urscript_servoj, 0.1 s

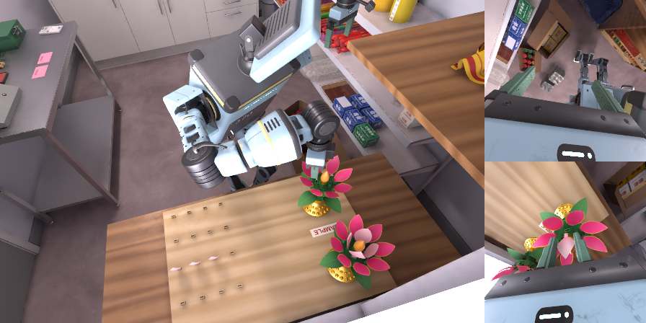R joints 138 27 -85 91 -75 99 -146, 515 -101 228, 8 5 -100, -54 84 0, 32. L joints 64 129 11 124 148 -107 34, 213 363 341, 0 0 -100, 0 -100 0, 110. Torso joints 393. Base. Camera 737 -523 890, -49 34 -81, 65 76 -7
servoj([2.4109, 0.4647, -1.4818, 1.5856, -1.3005, 1.7265, -2.5487]) # right
rq_move(181) # right
servoj([1.1102, 2.2510, 0.1877, 2.1590, 2.5782, -1.8674, 0.5864]) # left
rq_move(0) # left
set_torso([0.393])
set_base([0.000, 0.000, 0.0000])

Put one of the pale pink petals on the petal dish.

servoj([2.3926, 0.4615, -1.4818, 1.5900, -1.3131, 1.7154, -2.5976]) # right
rq_move(186) # right
servoj([1.1117, 2.2499, 0.1863, 2.1592, 2.5778, -1.8681, 0.5864]) # left
